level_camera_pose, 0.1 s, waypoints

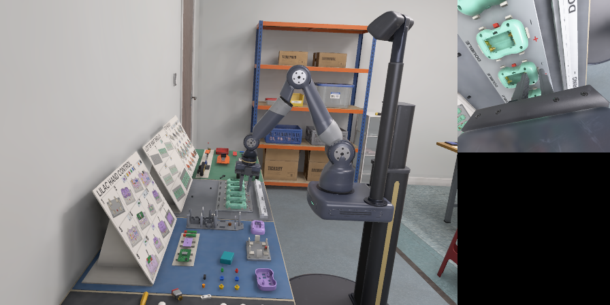R 95 553 1564, -9 100 0, 100 9 -1, 23. Base. Camera 582, 1 24 97, 100 -4 0
R524638641491600500600509499023 B500500500

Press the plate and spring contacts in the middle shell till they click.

R524643641492600500600508499023 B500501500
